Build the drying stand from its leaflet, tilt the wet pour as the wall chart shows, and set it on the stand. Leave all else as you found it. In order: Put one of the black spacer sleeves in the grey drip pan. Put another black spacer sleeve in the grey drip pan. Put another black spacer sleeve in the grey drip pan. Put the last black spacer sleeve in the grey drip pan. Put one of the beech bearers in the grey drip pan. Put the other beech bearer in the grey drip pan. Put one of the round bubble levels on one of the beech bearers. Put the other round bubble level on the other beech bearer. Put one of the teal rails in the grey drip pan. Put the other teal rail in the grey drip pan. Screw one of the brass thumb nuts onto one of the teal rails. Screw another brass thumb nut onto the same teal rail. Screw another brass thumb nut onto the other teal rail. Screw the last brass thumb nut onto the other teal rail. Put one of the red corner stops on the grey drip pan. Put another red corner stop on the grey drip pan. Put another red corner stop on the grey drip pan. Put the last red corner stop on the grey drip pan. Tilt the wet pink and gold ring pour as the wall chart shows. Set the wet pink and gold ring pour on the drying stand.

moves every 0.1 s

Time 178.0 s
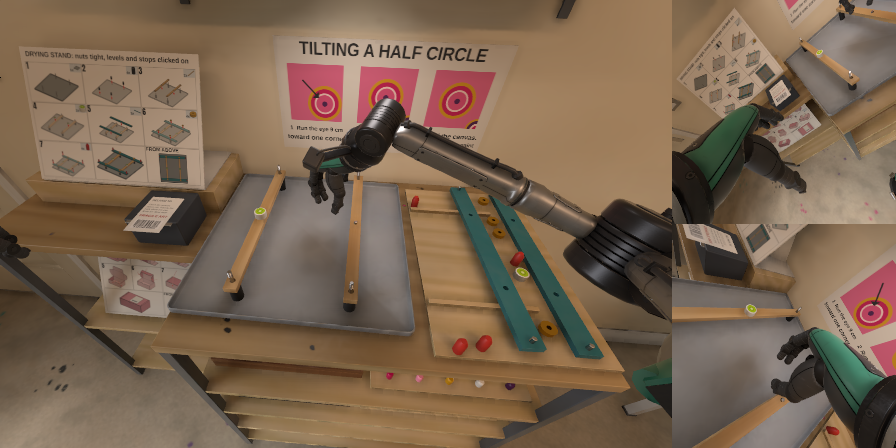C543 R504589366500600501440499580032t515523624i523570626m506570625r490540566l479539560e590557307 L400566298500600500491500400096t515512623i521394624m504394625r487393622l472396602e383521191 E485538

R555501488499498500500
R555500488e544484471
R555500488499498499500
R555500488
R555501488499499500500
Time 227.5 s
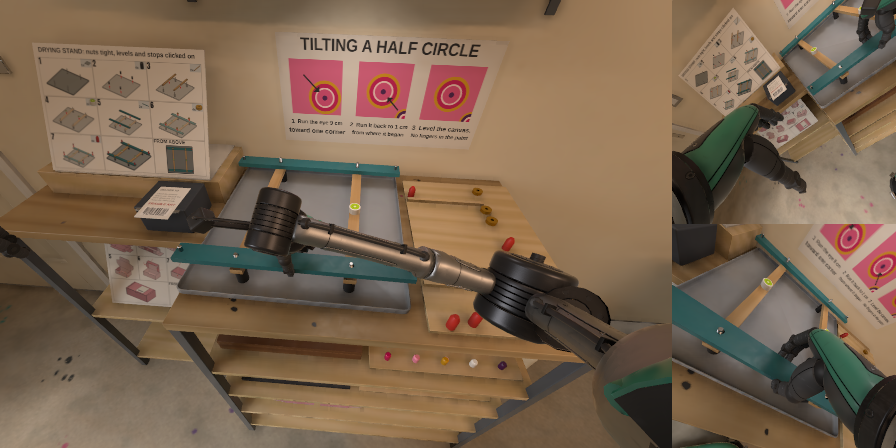C543 R485601338499600500509500600034t515523624i523572625m507572625r490542556l478542551e566576305 L400566298500600500491500400096t515512623i521394624m504394625r487393622l472396602e383521191 E485538

R498501500t504531489i498483495
hold
R499500501
R501500501
R501501501
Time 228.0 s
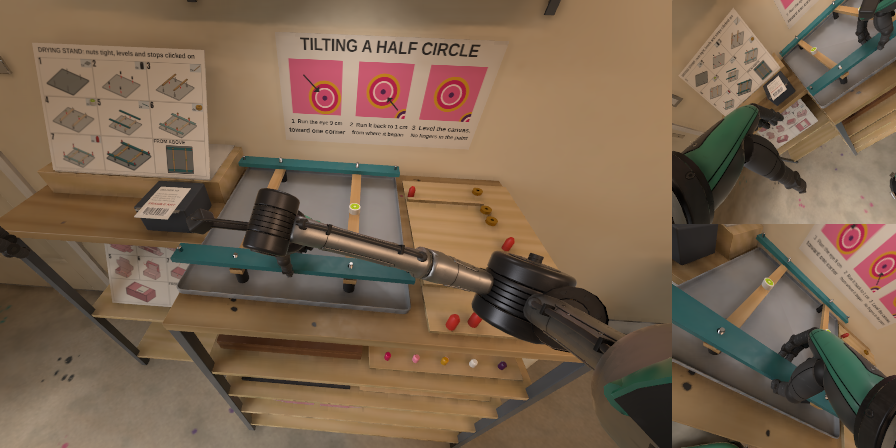C543 R485602338499600500509500600034t515523624i523572625m507572625r490542556l478542551e566576305 L400566298500600500491500400096t515512623i521394624m504394625r487393622l472396602e383521191 E485538

R501503499t504533488m499484494
R501505499
R500505499
R500504500
hold
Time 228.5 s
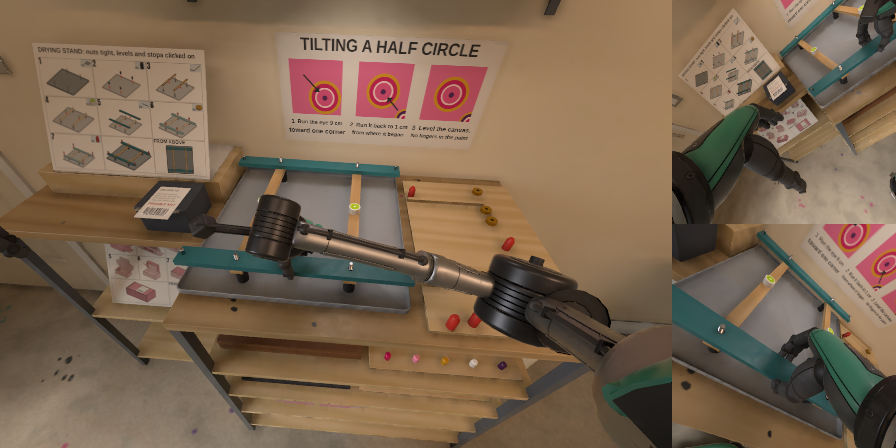C543 R485604338499600500509500600034t515523624i523572625m506572625r490542556l478542551e566577304 L400566298500600500491500400096t515512623i521394624m504394625r487393622l472396602e383521191 E485538

hold
R500499500
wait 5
R501500499t502518495i500491498m500491497
Rt500501500i500499500m500499500
Rt500499500i500501500m500501500
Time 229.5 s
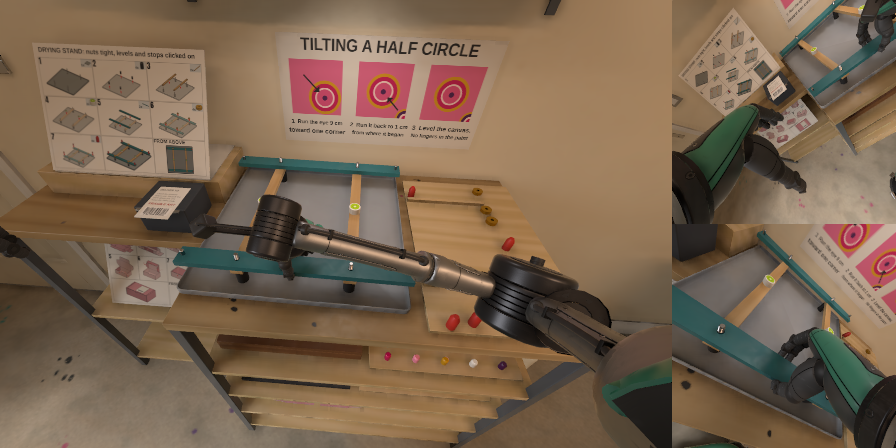C543 R485604338499600500509500600036t515522624i524573625m506573625r490542556l478542551e566577304 L400566298500600500491500400096t515512623i521394624m504394625r487393622l472396602e383521191 E485538

Rt500499500i499501500m500501500
Rt500499500i499502500m500502500
Rt500498500i500502500m500502500
R500500500t500490500i500508500m500508500r500500503l501498502
Ri501508500r500499504l501497503
Rt500494500i501505500m500504500r500497504l500498505
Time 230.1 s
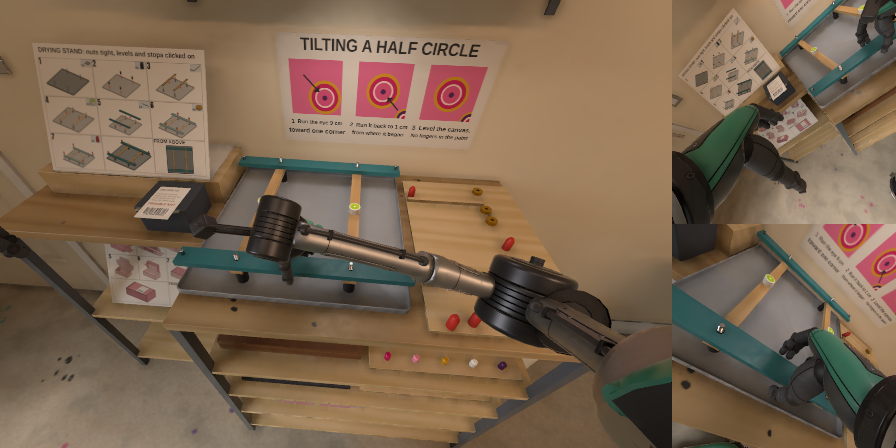C543 R485604338499600500509500600055t515512624i523582625m506582625r490541559l479539554e566577304 L400566298500600500491500400096t515512623i521394624m504394625r487393622l472396602e383521191 E485538

Ri501501500r500499505
R500492500t500507500i500495500m500495500r500499506l500500505
R500480500t500506500
R507470500500498500500t500505500i500495500m500495500
R519466502500494500500t501500500i500499500m500499500
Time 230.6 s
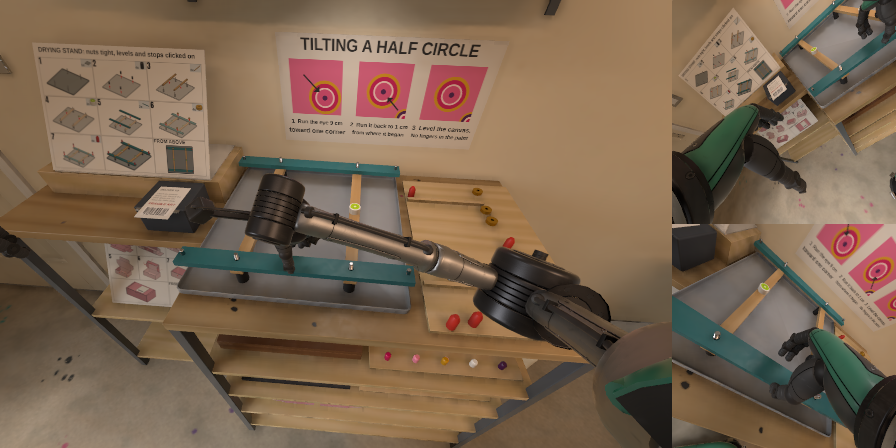C543 R486597338499600500508500600045t515517624i524577625m506577625r490540566l478539559e566575305 L400566298500600500491500400096t515512623i521394624m504394625r487393622l472396602e383521191 E485538

R535471504500490500500t501510499i500495500m500495499r500501499l501500499
R547484505500487500500t500501500i500498500m500498500r500501500l501500500
R554496505500485500500t500507499i500496499m500496499e566486481
R555499505500484500500t499497500i501500500m500501500r500500501l500500501
R555499505500484500500i500501500
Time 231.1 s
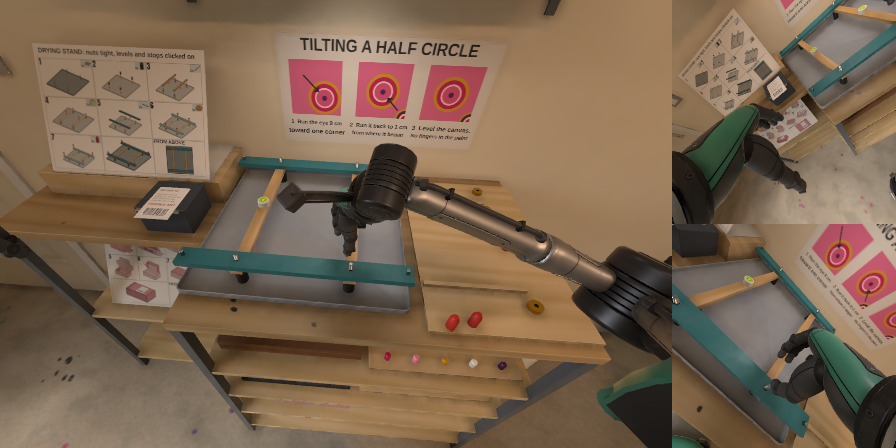C543 R512589341499600501481499598037t515522624i524574625m506574625r490541566l479539559e594568299 L400566298500600500491500400096t515512623i521394624m504394625r487393622l472396602e383521191 E485538

R554500505499484500500
R554500504499483500500
R555499501500483500500
R555499497500484500500
R554500492500484500500
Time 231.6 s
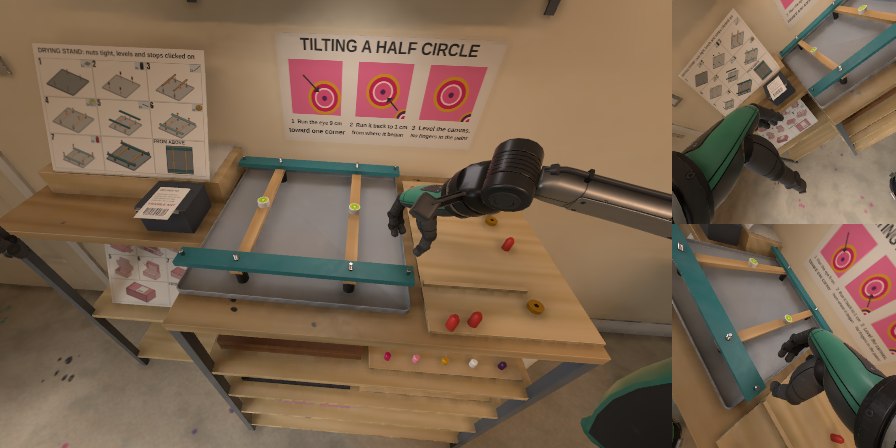C543 R541590341499600500453500588040t515519624i524575625m506575625r490540566l479539560e623543276 L400566298500600500491500400096t515512623i521394624m504394625r487393622l472396602e383521191 E485538

R553500488500484500500e515412450
R553499486499484500500e502427454
R554498487499485500500e497450458
R555499487500485500500e498473461
R556500486500485501500
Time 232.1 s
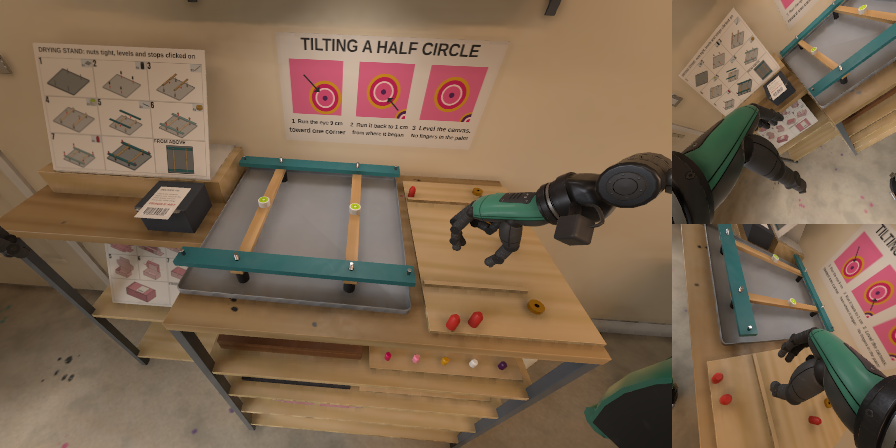C543 R569589334500600501430500571040t515519624i524575625m506575625r490540566l479539560e626510252 L400566298500600500491500400096t515512623i521394624m504394625r487393622l472396602e383521191 E485538

R555501485499484501500
R553501484499483500500
R552501484499483500500
R549505485499484500500
R545512486498486500500
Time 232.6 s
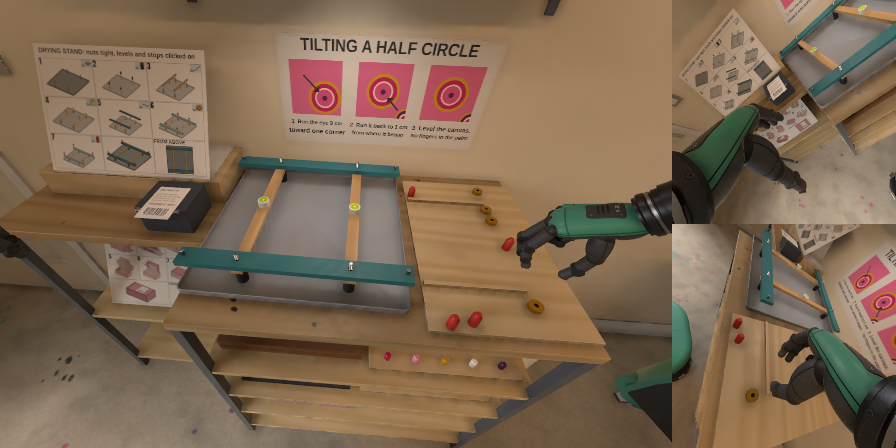C543 R593589327499600502414499551040t515519624i524575625m506575625r490540566l479539560e628514239 L400566298500600500491500400096t515512623i521394624m504394625r487393622l472396602e383521191 E485538

R533521490498490500500
R517528495
R506528498499498500500
R501522499
R500514499
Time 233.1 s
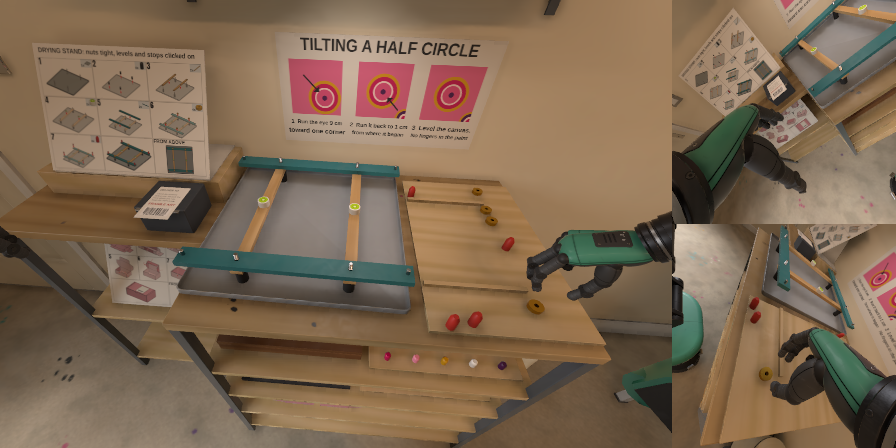C543 R603602324499600500409499542040t515519624i524575625m506575625r490540566l479539560e629519241 L400566298500600500491500400096t515512623i521394624m504394625r487393622l472396602e383521191 E485538

R500506499
hold
hold
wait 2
R499510500500500499500
R498520501500499499500
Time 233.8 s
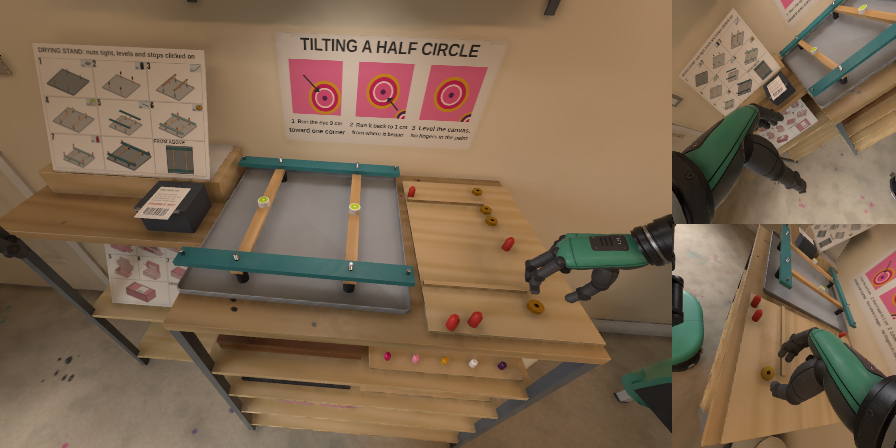C543 R603604324500600500409500542040t515519624i524575625m506575625r490540566l479539560e629519242 L400566298500600500491500400096t515512623i521394624m504394625r487393622l472396602e383521191 E485538

R498524501
R499522501
R499518500
R499512500
R500506499
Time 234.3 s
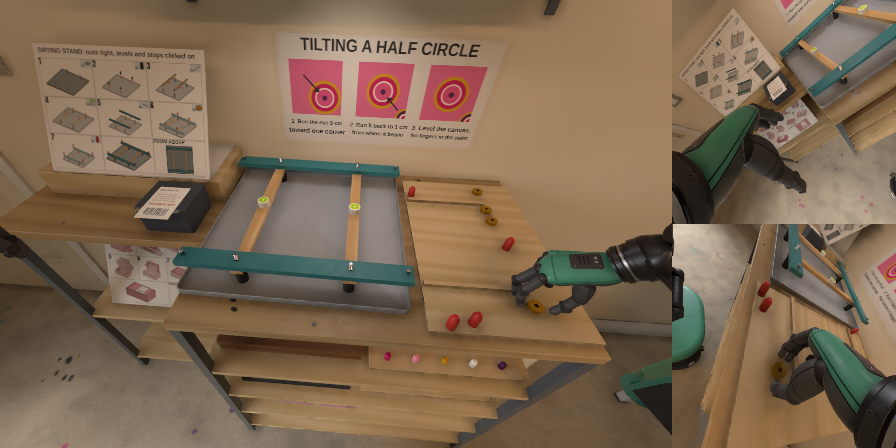C543 R602615324500600500409500542040t515519624i524575625m506575625r490540566l479539560e630523247 L400566298500600500491500400096t515512623i521394624m504394625r487393622l472396602e383521191 E485538

hold
R500500500
Rt500502500i500498500m500498500
Rt500508500i500492500m500492500
Rt500511500i500489500m500489500
Rt501503500i500499500m500499500r500500499
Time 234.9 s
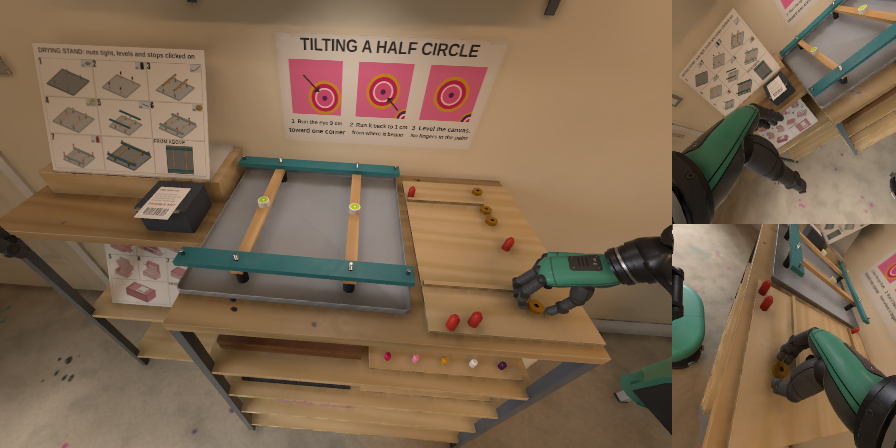C543 R602615324500600500409500542031t515524624i524570625m506569625r490540566l479539560e630523247 L400566298500600500491500400096t515512623i521394624m504394625r487393622l472396602e383521191 E485538

Rt501507498i500497499m500498499r500500498l500500498
Rt501512497i499496499m500495498r500500497l501500497
Rt501514496i499493498m500493498r500500497
Rt501512497r500500497l501501497
Rt501512497i499494499m500493498r500500497
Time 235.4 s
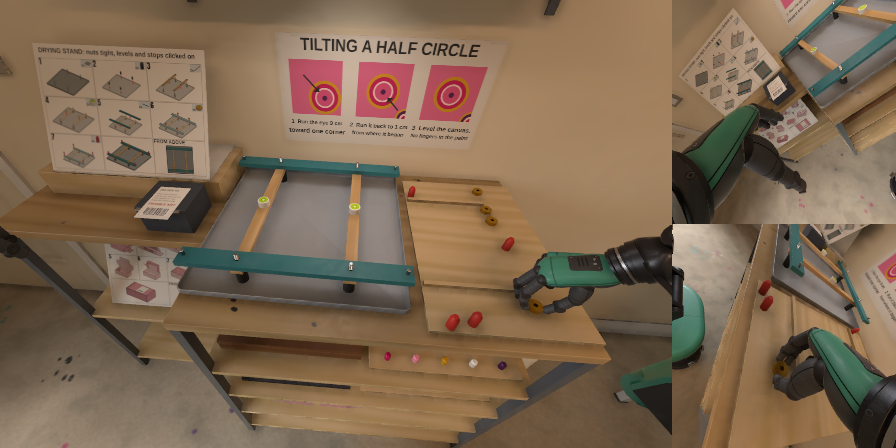C543 R602615324500600500409500542021t515530623i523566625m506567625r490540563l479539556e630523247 L400566298500600500491500400096t515512623i521394624m504394625r487393622l472396602e383521191 E485538

Rr500500497l500500498
Rr500500497l500500498
R500498500l500500498
R500490500r500501497l500501498
R500480500
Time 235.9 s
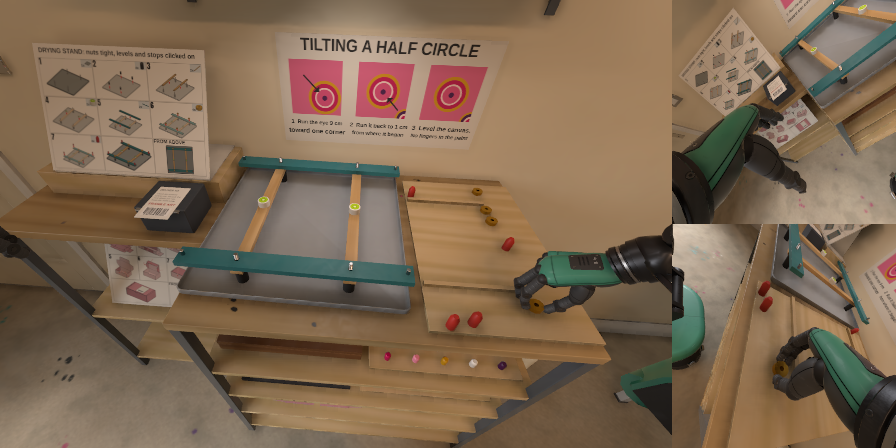C543 R602614324500600500409500542021t515530624i523566625m507566625r490541558l479540553e630522246 L400566298500600500491500400096t515512623i521394624m504394625r487393622l472396602e383521191 E485538

R500469500
R500462500m499493498r499501499l500501499
R500459499
R500461500500500500500
R500467500r500501499
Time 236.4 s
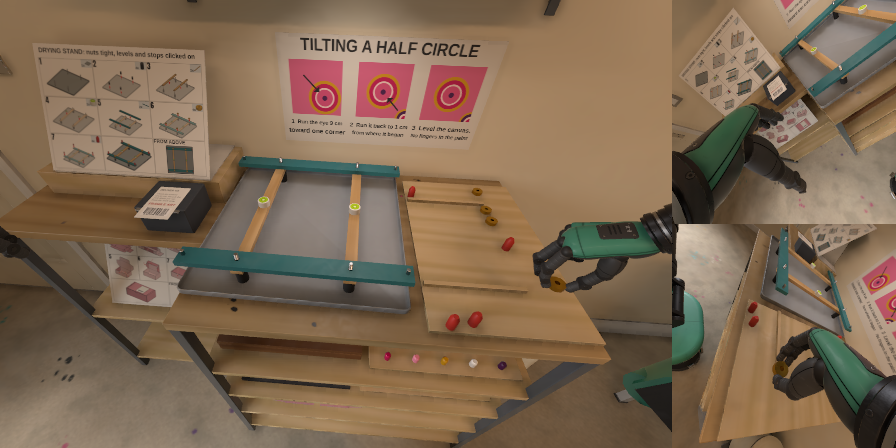C543 R602595325500600501409500542021t515530624i523566625m506566625r490542557l478541551e628517240 L400566298500600500491500400096t515512623i521394624m504394625r487393622l472396602e383521191 E485538

R500475500
R500486500
hold
hold
hold
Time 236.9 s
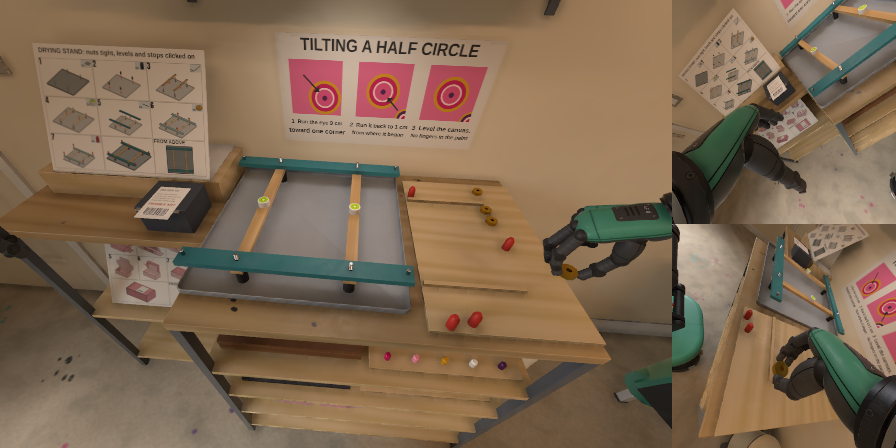C543 R602588325500600500409500542021t515530624i523566625m506566625r490543556l478541551e628516238 L400566298500600500491500400096t515512623i521394624m504394625r487393622l472396602e383521191 E485538

B502503503
B509511511
B519522523
B528533533
B533541541
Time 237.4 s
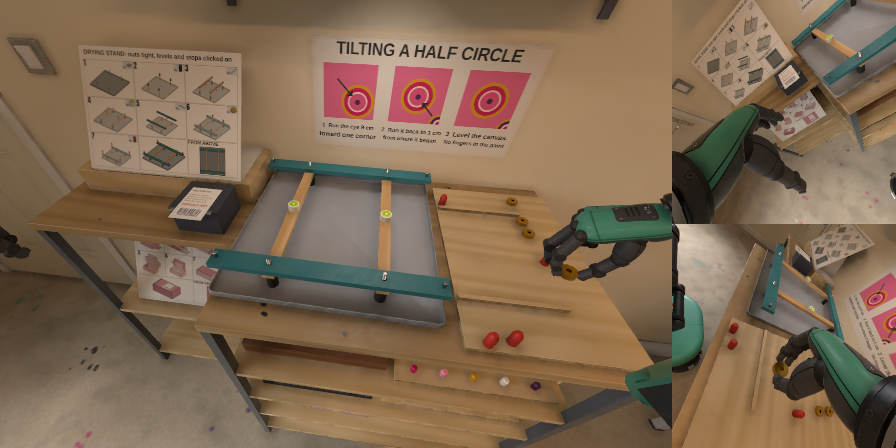C543 R602589325500600500409499542021t515530624i523566625m506566625r490543556l478541551e630516235 L399566298499600500491500400096t515512623i521394624m504394625r487393622l472396602e384521192 E485538

B536545545
B536545545
B533541540
B526532533
B518521523
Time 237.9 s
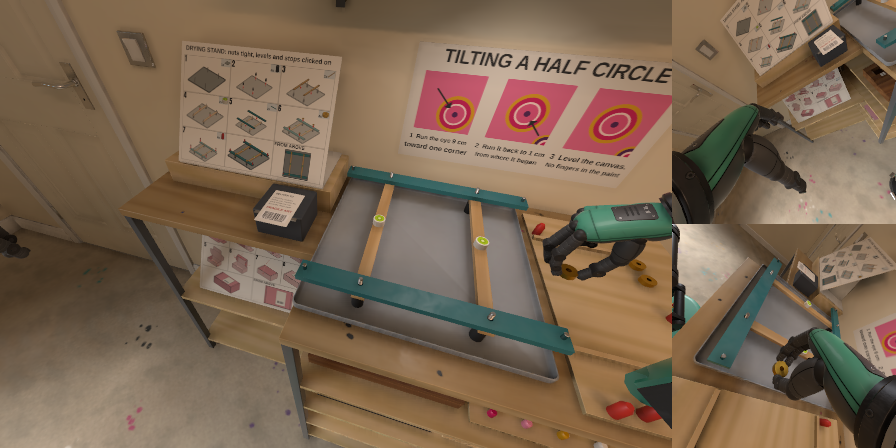C543 R602588324501600500409501542021t515530624i523566625m506566625r490543556l478541551e631516235 L400567298500600500491500400096t515512623i521394624m504394625r487393622l472396602e385521191 E485538

B508510511
hold
hold
hold
Rt500512497
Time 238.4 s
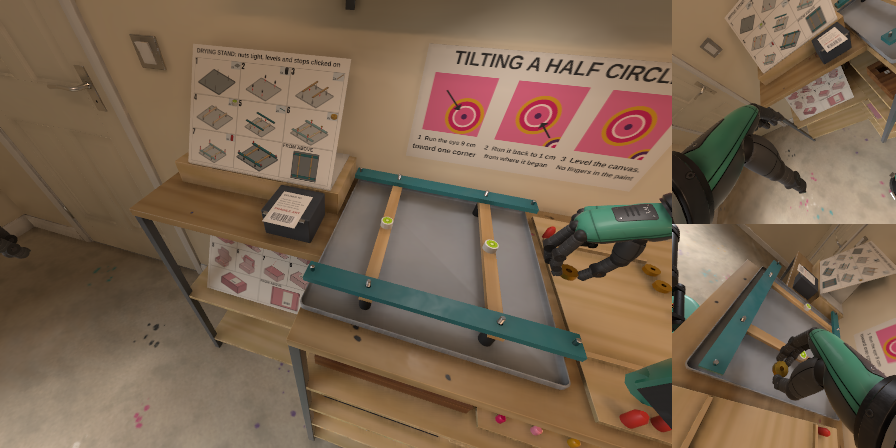C543 R602589325500600500409500542021t515530624i523566625m506566625r490543556l478541551e627516238 L400566298500600500491500400096t515512623i521394624m504394625r487393622l472396602e382521192 E485538

hold
R499499500
hold
hold
hold
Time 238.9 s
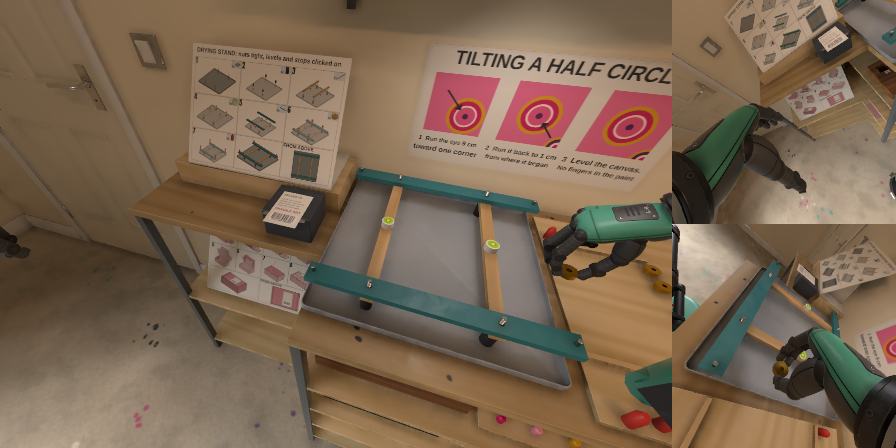C543 R602588324500600500409500542021t515530624i523566625m506566625r490543556l478541551e628516238 L400566298500600500491500400096t515512623i521394624m504394625r487393622l472396602e383521191 E485538

hold
E492500
E470500
E445500
E430500
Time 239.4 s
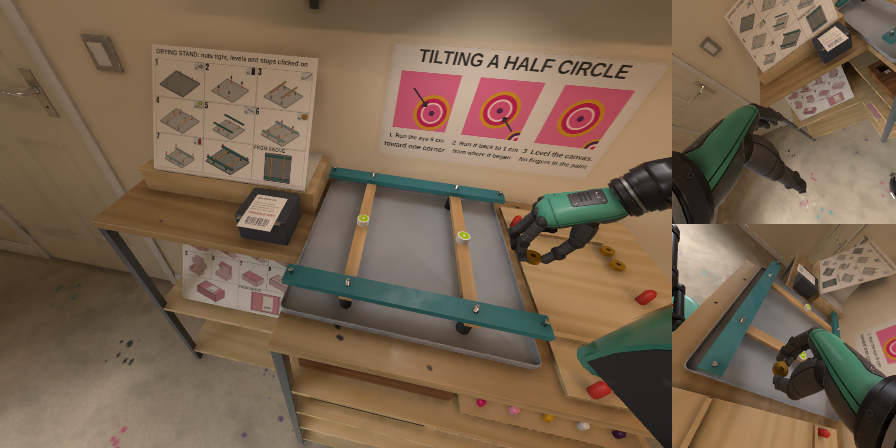C543 R589588337500600500404500529021t515530624i523566625m506566625r490543556l478541551e626516254 L392566283500600500504500400096t515512623i521394624m504394625r487393622l472396602e389521176 E477538

E438500
hold
hold
hold
hold
hold
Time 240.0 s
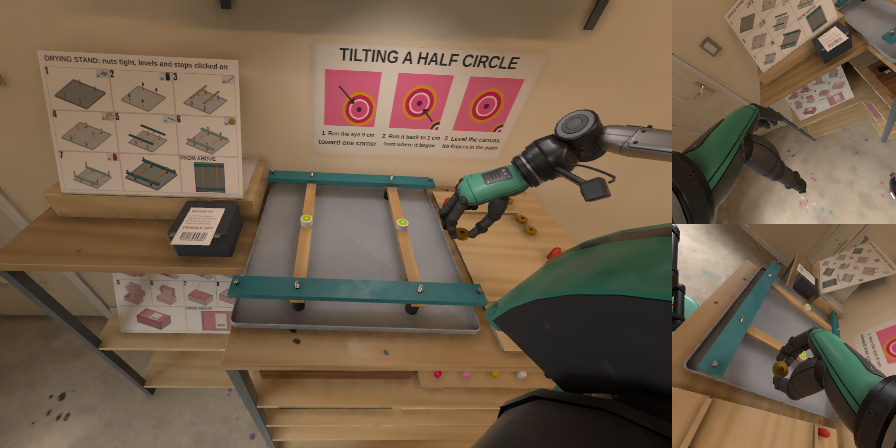C542 R569589350500600500401500512021t515530624i523566625m506566625r490543556l478541551e620516275 L385566263500600500522500402096t515512623i521394624m504394625r487393622l472396602e401521156 E467538

hold
hold
R490500508
R480500518500501500500
R470501527500504500500
R463501532500508500500
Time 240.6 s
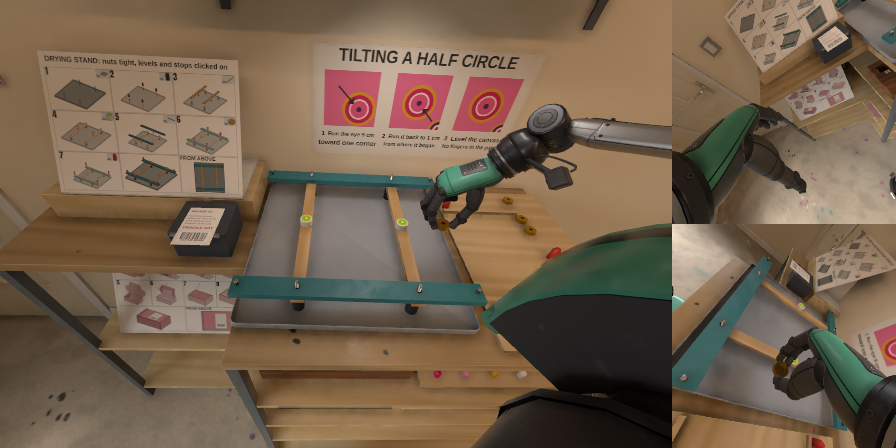C542 R560589358500600500401500516021t515530624i523566625m506566625r490543556l478541551e619519283 L385566263500600500522500402096t515512623i521394624m504394625r487393622l472396602e401521156 E467538

R459501535500511500500
R459500535501513500500
R459500535501514500500
R459500536501514500500
R459501536501513500500
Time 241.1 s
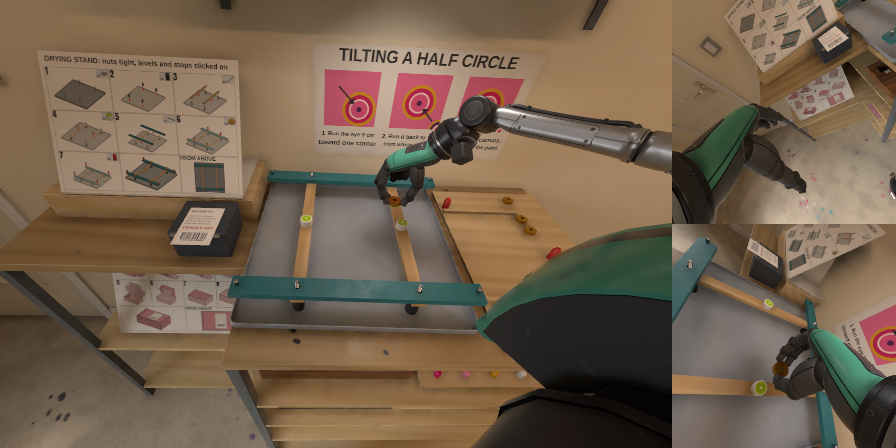C542 R538590377500600499407501538021t514530624i523566625m506566625r490543556l478541551e612530302 L385566263500600500522500402096t515512623i521394624m504394625r487393622l472396602e401521156 E467538

R459501537501513500500
R459500537501514500500
R459500536501514500500
R459500536502514500500
R459500536502513500500e459516528
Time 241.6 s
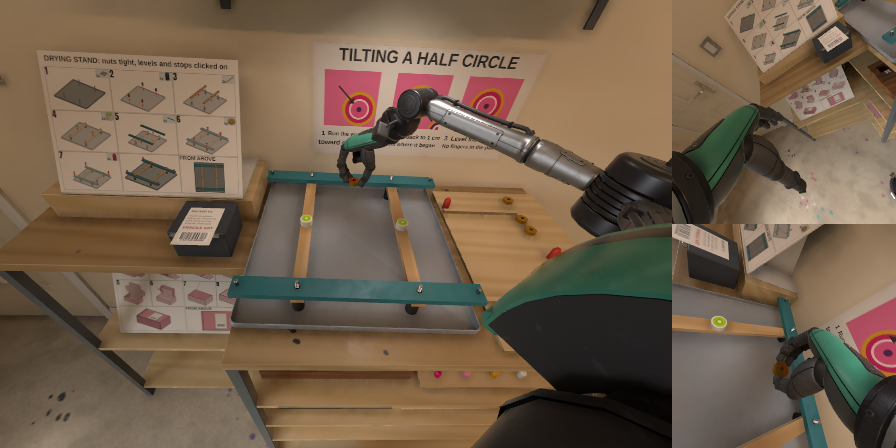C542 R517590396500600499419501559021t514530624i523566625m506566625r490543556l478541551e595545319 L385566263500600500522500402096t515512623i521394624m504394625r487393622l472396602e401521156 E467538

R459500536501513500500
R459500536501513500500
R461501534501513500500
R465501531502512500500
R471503526502508499500
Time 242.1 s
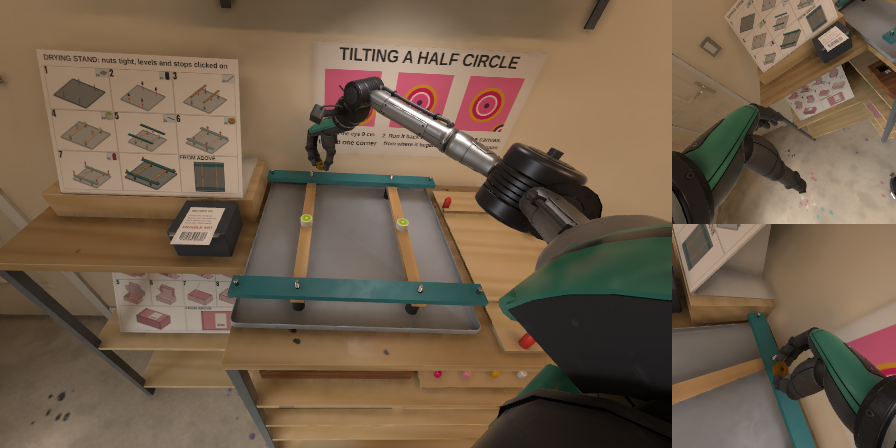C542 R497591413500600499434501575021t514530624i523566625m506566625r490543556l478541551e570549330 L385566263500600500522500402096t515512623i521394624m504394625r487393622l472396602e401521156 E467538

R477505521
R486509513501501500500
R494511507501501500500
R500508502
hold
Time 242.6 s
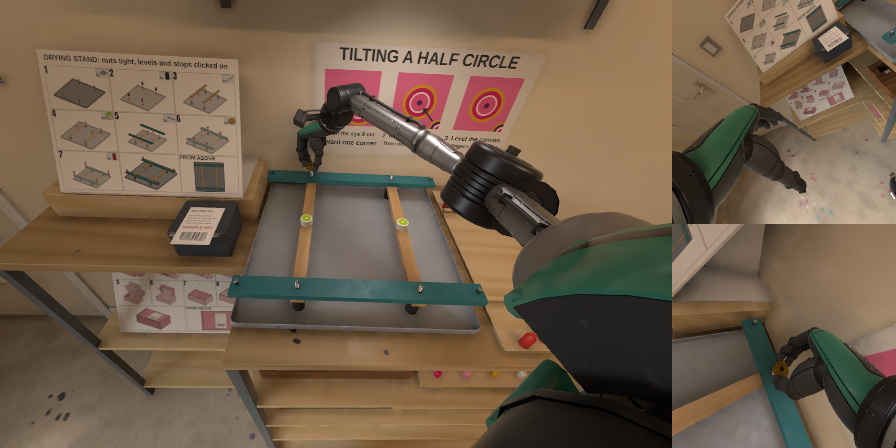C542 R491595418501600500435501576021t514530624i523566625m506566625r490543556l478541551e558550332 L385566263500600500522500402096t515512623i521394624m504394625r487393622l472396602e401521156 E467538

R501500500
hold
hold
hold
R500500500
R501502501
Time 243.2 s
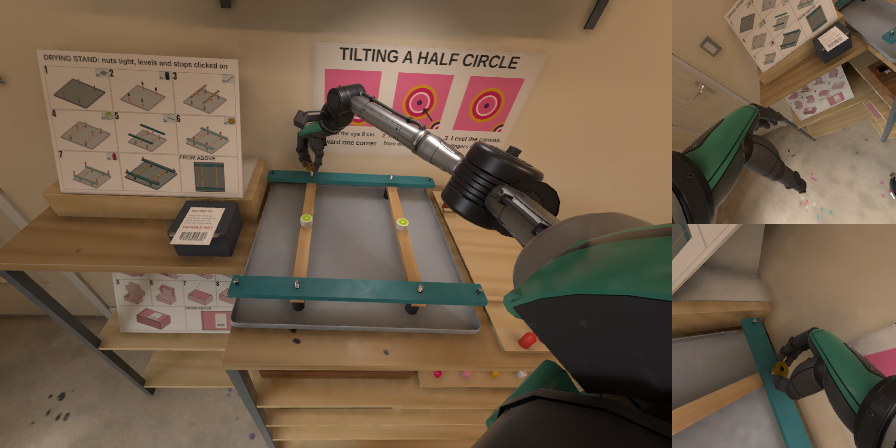C542 R492596418501600500435500576021t514530624i523566625m506566625r490543556l478541551e558550332 L385566263500600500522500402096t515512623i521394624m504394625r487393622l472396602e401521156 E467538

R501504501
R500503501
R500502501
R499501500
R499502499t502512497i499494498m500493497
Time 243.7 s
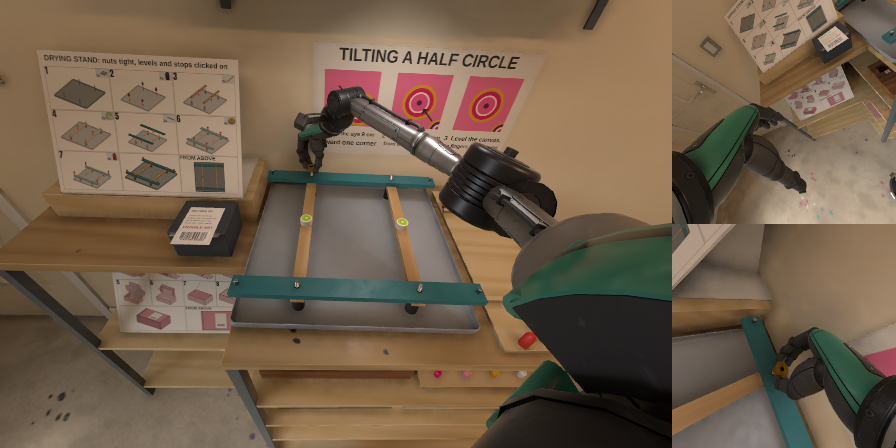C542 R491597418500600500435500576021t514530624i523565625m506566625r490543556l478541551e557551332 L385566263500600500522500402096t515512623i521394624m504394625r487393622l472396602e401521156 E467538

hold
R501501499
hold
R502500500
hold
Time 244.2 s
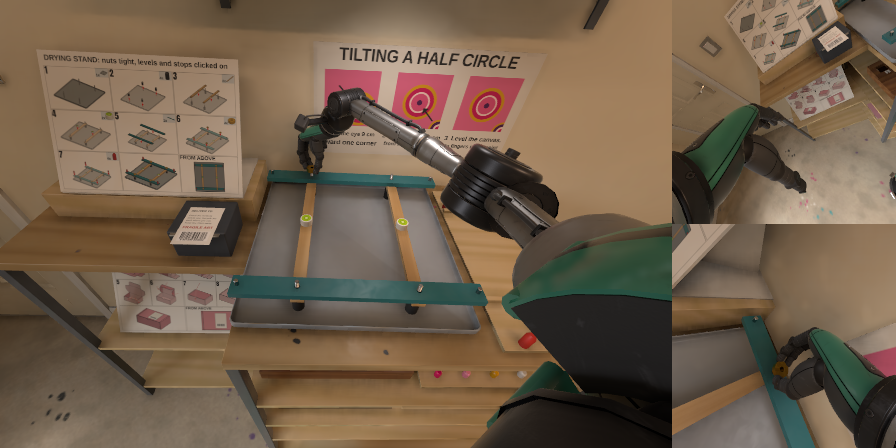C542 R492598418500600500435500576021t515529624i523565625m506565624r490543556l478541551e558551332 L385566263500600500522500402096t515512623i521394624m504394625r487393622l472396602e401521156 E467538

R501501501
R500501501
R499501500
hold
hold
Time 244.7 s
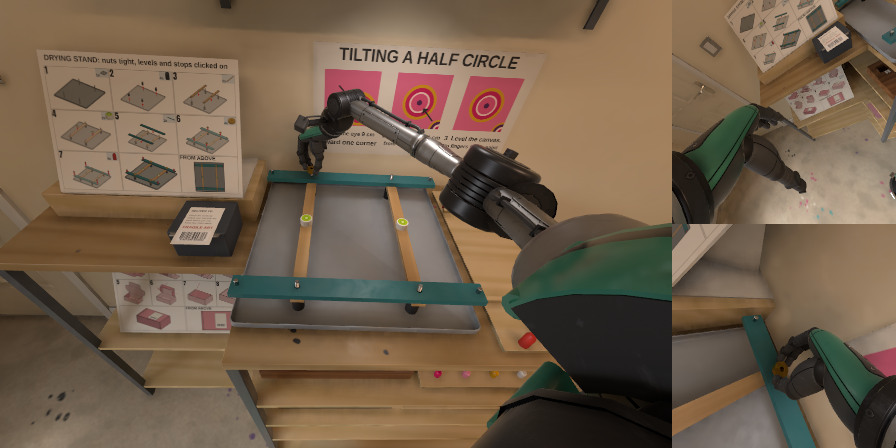C542 R492598418501600500435500576021t515529624i523565625m506565624r490543556l478541551e557551332 L385566263500600500522500402096t515512623i521394624m504394625r487393622l472396602e401521156 E467538

hold
R500501500t501517494i499493498m500493497
R500502499t503528489i499487496m500487495
R501502499t503533486i498485495m500485494
R501502500t502525490i498488496m500488495
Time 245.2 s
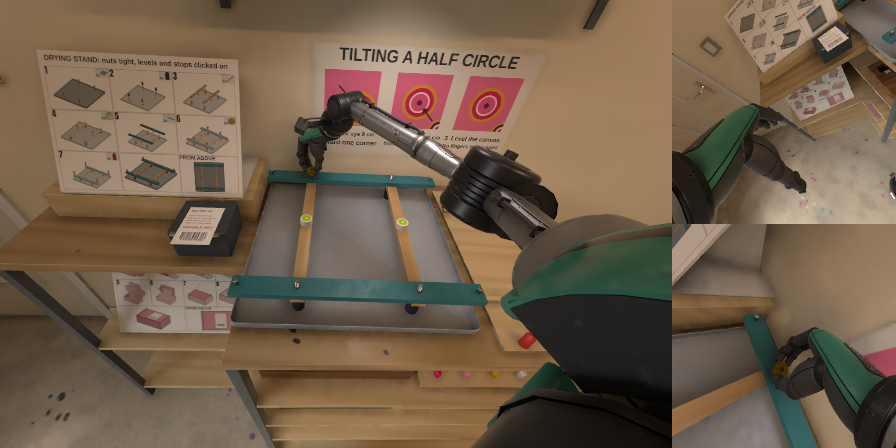C542 R492599418501600500435500576019t515531624i523565625m506565624r490543556l478541551e558552332 L385566263500600500522500402096t515512623i521394624m504394625r487393622l472396602e401521156 E467538

R500501500t501508498i499496499m500496499
Rt500499500i500501500m500501500
Rt500498500i500502500m500501500
Rm500501500
R500500500
R500500502
R502499511
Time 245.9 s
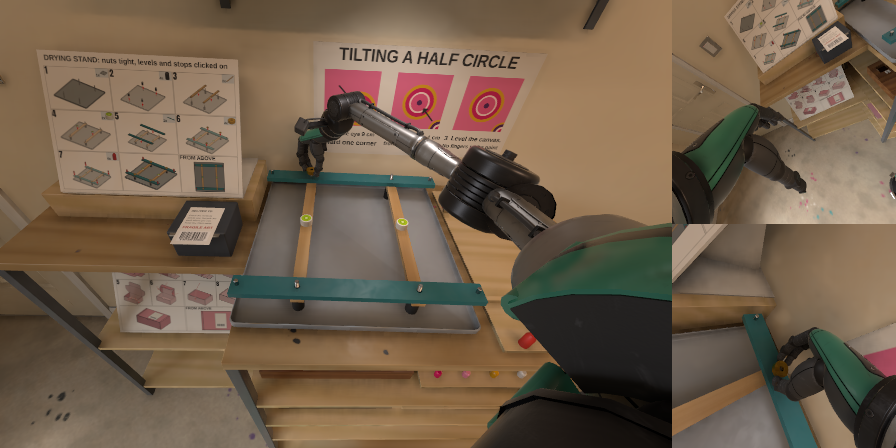C542 R492599418501600500435500576025t515528624i523567625m506567625r490543556l478541551e557552332 L385566263500600500522500402096t515512623i521394624m504394625r487393622l472396602e401521156 E467538

R502499519
R495500510i500499500m500499500
R486500495t501505499
R480500485t503506499
R478500480t508508499
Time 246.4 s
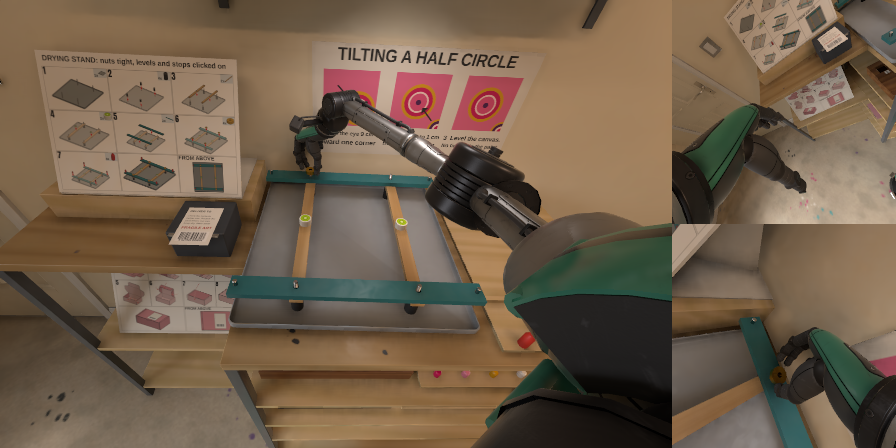C542 R488599419501600500435501576032t508519624i523566625m506567625r490543556l478541551e552551332 L384566263500600500522500402096t515512623i521394624m504394625r487393622l472396602e400521156 E467538

R487499476t510512499
R503499479t508513498
R518501494t501500500i500501500m500501500r500498503l500499503
R525500511t498495501r500498506
R529500521t497494501m500501500
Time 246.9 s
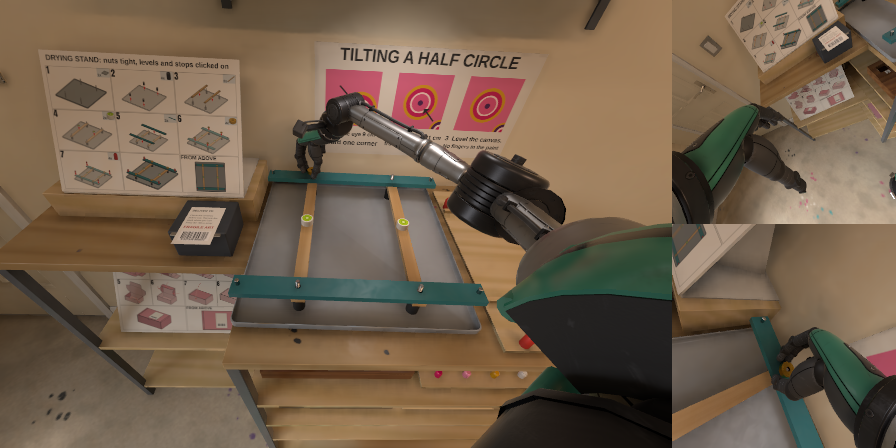C542 R492599416500600500435500576028t516528624i524568625m507574626r490540560l478540554e561553331 L385566263500600500522500402096t515512623i521394624m504394625r487393622l472396602e401521156 E467538

R528501523m499495499r500500504l500500502
R509501520i499496500m500495499r500500502
R487501514i499494500m500499500r500500502l500500502
R476499502i500499500r500500502
R478499491i500501500r500500502l500500502e496498500
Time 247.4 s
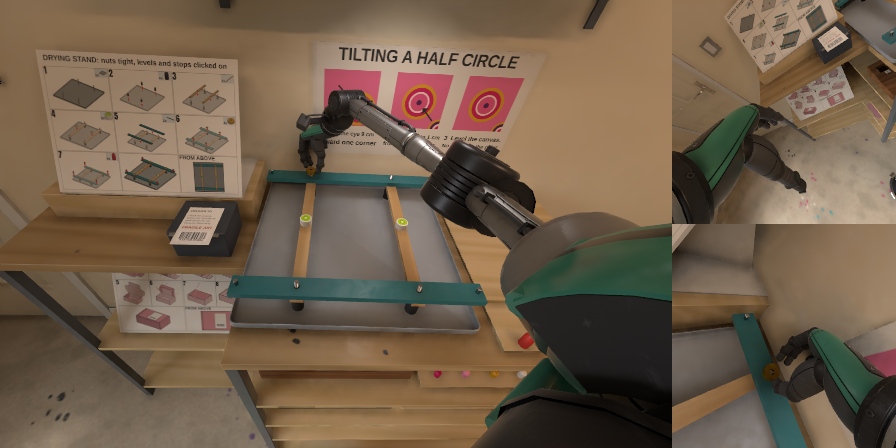C542 R491599422501600500435501576029t511524624i523567625m506568625r490540564l478540556e551550333 L385566263500600500522500402096t515512623i521394624m504394625r487393622l472396602e401521156 E467538

R480500484
R479500480t507504500
R488500476t510508500l501499502
R505499479t505507500
R519500494t500501500
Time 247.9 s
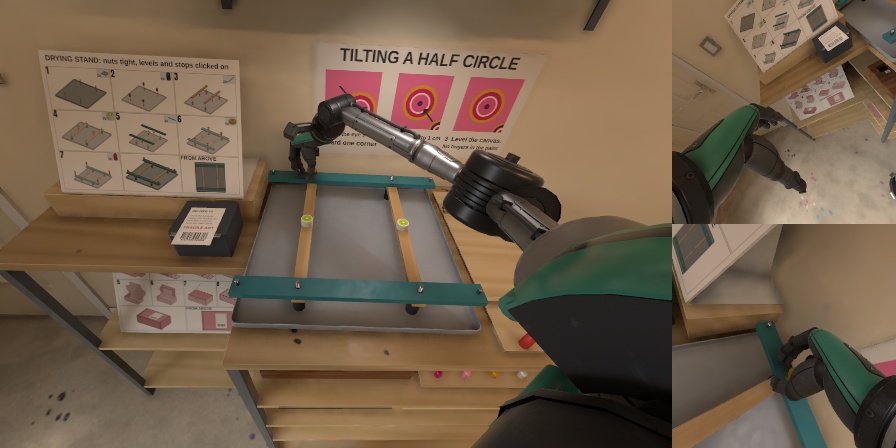C542 R488599413501600501435500576027t517526624i523568625m506568625r490540565l479539559e559553332 L385567263500600500522500402096t515512623i521394624m504394625r487393622l472396602e402521156 E467538

R525500511r500500501
R528501521
R528501523
R509501520m499495498
R487500514i499494499m500499500
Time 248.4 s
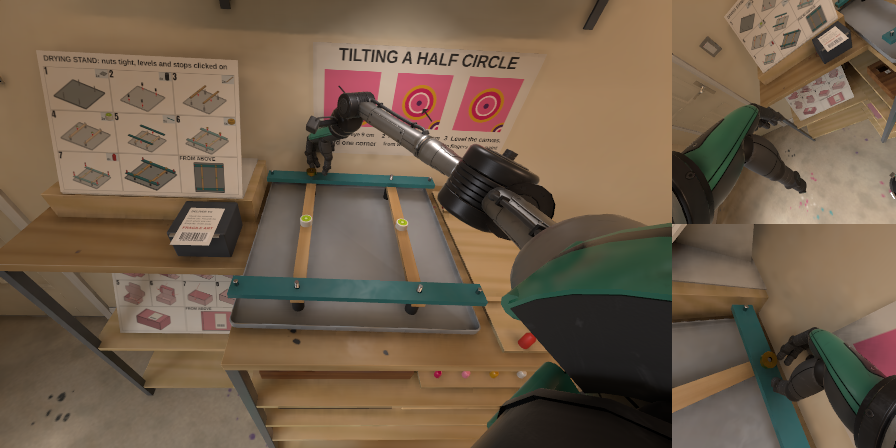C542 R495600422500600500435500576028t515526624i524569626m506568625r490540566l479539559e557551332 L384566263500600500522500402096t515512623i521394624m504394625r487393622l472396602e401521156 E467538

R476499502i500498500
R478499491
R480500484i500501500
R479500480t507504500
R489500477t509509500e521503498
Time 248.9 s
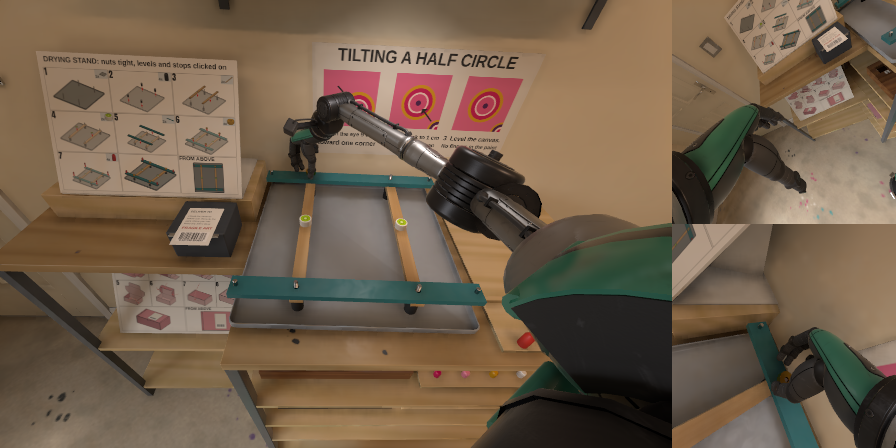C542 R485599416500600500435500576030t514523625i524568625m506568625r490540566l479539559e552552332 L384566263500600500522500402096t515512623i521394624m504394625r487393622l472396602e401521156 E467538

R505500479
R519500494t500501500
R525499511
R528500521t498499500
R528501523t499499500
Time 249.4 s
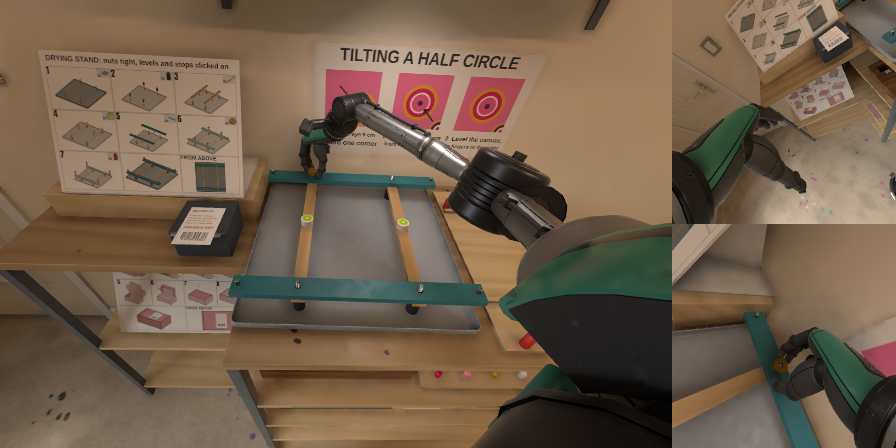C542 R495599418500600500435500576031t515526625i525574626m507570626r490540566l479539559e561552332 L385566263500600500522500402096t515512623i521394624m504394625r487393622l472396602e401521156 E467538

R509501520i499496499m499495498
R487500514i499494499m500499499
R476500502i500498500
R478500492m500501501
R480500484i500501500
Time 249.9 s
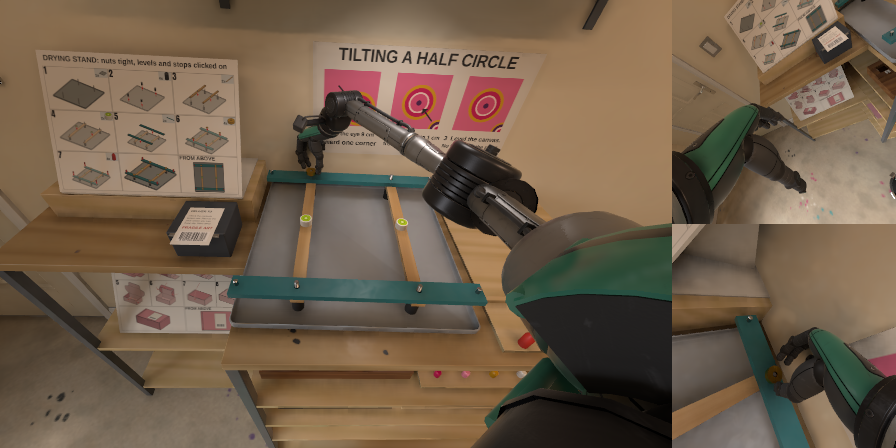C542 R490600421501600500435501576033t508520625i524568625m506568625r490540566l479539559e551550333 L385566263500600500522500402096t515512623i521394624m504394625r487393622l472396602e401521156 E467538

R480500480t507504500
R489500477t509509500
R505499479t505507499
R518500493t500501499e524499497
R525500511t499499500
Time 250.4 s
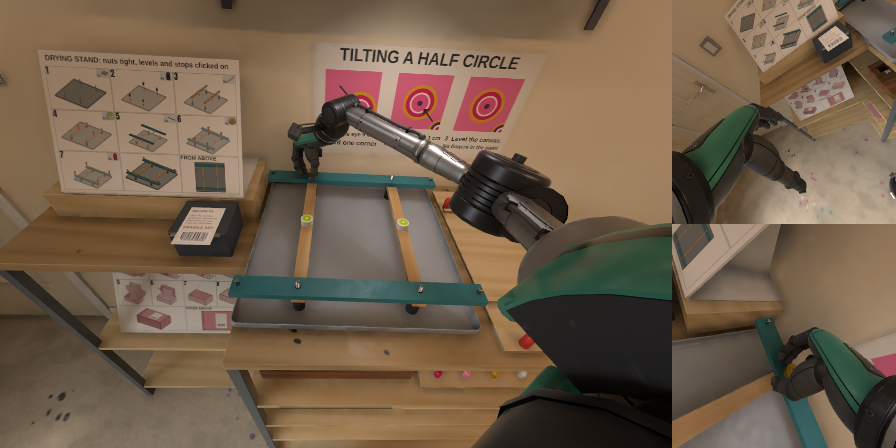C542 R489600413501600501435500576027t517527624i523569625m506569626r490540566l479539559e561553331 L385566263500600500522500402096t515512623i521394624m504394625r487393622l472396602e401521156 E467538

R528500521
R527501523t499499500m499494498
R509501520i499496500m500494498
R487500515i499493499m500499499
R476499502i500498500
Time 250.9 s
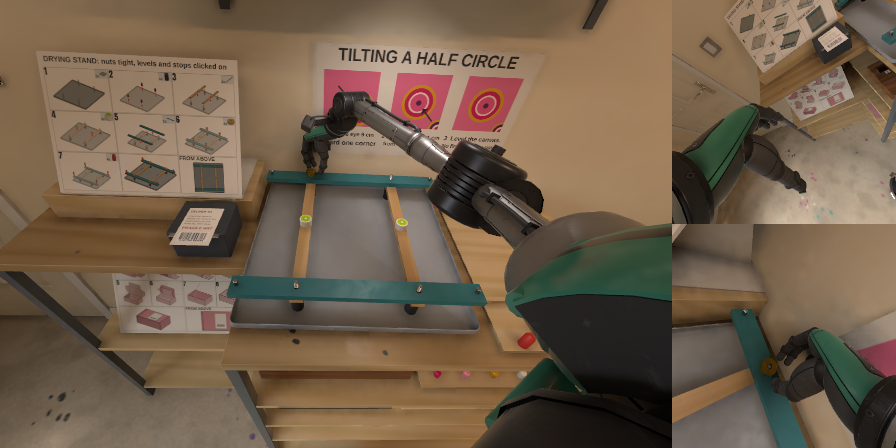C542 R493600423500600500435500576028t515525624i523568625m506568625r490540566l479539559e552550333 L384566263500600500522500402096t515512623i521394624m504394625r487393622l472396602e401521156 E467538

R478499491
R480500484i500501500
R478500482t507504500
R483500487t509509500
Rt505508500
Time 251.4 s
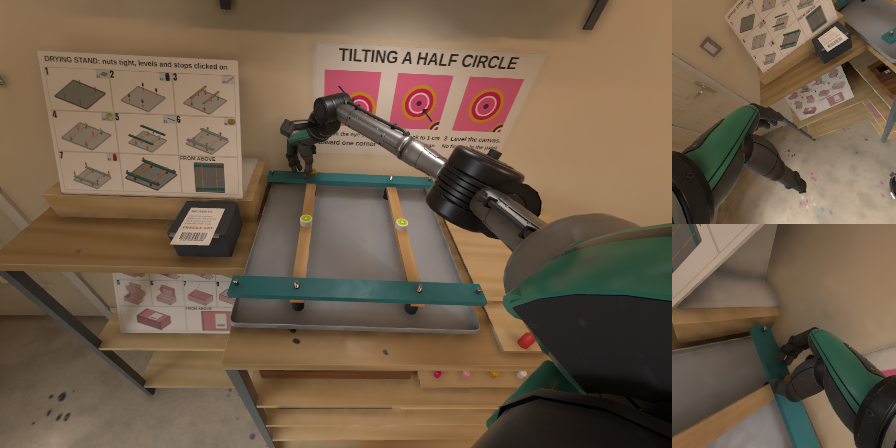C542 R485600417501600500435500576029t515524624i524568625m506568625r490540566l479539559e552552332 L384566263500600500522500402096t515512623i521394624m504394625r487393622l472396602e401521156 E467538

R499500499t500502500
Rt498499500
R502499498
R507499490
R512500484
